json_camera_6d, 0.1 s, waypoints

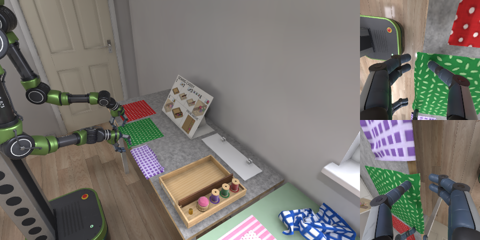R -328 160 1266, 45 56 70, -74 67 -7, 36, tips 0 -27 145, 12 26 147, -12 26 147. L -414 41 1412, -6 85 53, 86 -23 46, 34, tips 0 25 144, 12 -26 146, -12 -26 146. Base. Camera 837, 0 -83 -56
{"right": {"position": [-0.328, 0.160, 1.266], "rotation": [0.507, 0.486, -0.712, -0.738, 0.672, -0.067], "gripper": 0.036, "thumb": [0.000, -0.027, 0.145], "index": [0.012, 0.026, 0.147], "middle": [-0.012, 0.026, 0.147]}, "left": {"position": [-0.414, 0.041, 1.412], "rotation": [-0.510, -0.480, 0.714, 0.859, -0.228, 0.459], "gripper": 0.034, "thumb": [0.000, 0.025, 0.144], "index": [0.012, -0.026, 0.146], "middle": [-0.012, -0.026, 0.146]}, "base": [0.000, 0.000, 0.000]}

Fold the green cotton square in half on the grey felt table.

{"right": {"position": [-0.328, 0.163, 1.267], "rotation": [0.501, 0.480, -0.720, -0.745, 0.663, -0.077], "gripper": 0.022, "thumb": [0.000, -0.020, 0.145], "index": [0.012, 0.026, 0.147], "middle": [-0.012, 0.026, 0.147]}, "left": {"position": [-0.426, 0.052, 1.410], "rotation": [-0.509, -0.482, 0.714, 0.859, -0.230, 0.457], "gripper": 0.040, "thumb": [0.000, 0.031, 0.146], "index": [0.012, -0.027, 0.146], "middle": [-0.012, -0.026, 0.146]}, "base": [0.000, 0.001, 0.000]}
